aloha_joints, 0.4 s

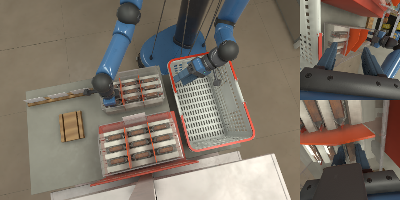R joints -12 46 51 2 -93 -118, 690 -81 241, 7 5 -100, 77 64 9, 27. L joints 12 -4 136 38 -92 -134, 483 161 368, 61 -50 -61, 38 -50 78, 56. Torso joints 601. Base. Camera 828 198 1210, -23 -13 -96, -48 88 0
[0.211, -0.071, 2.374, 0.664, -1.614, -2.337, 0.60, -0.203, 0.806, 0.890, 0.039, -1.618, -2.057, 0.28, 0.601, 0.000, 0.000, 0.000]

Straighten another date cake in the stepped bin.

[0.211, -0.071, 2.374, 0.664, -1.615, -2.337, 0.60, -0.204, 0.806, 0.891, 0.040, -1.620, -2.056, 0.20, 0.601, 0.000, 0.000, 0.000]
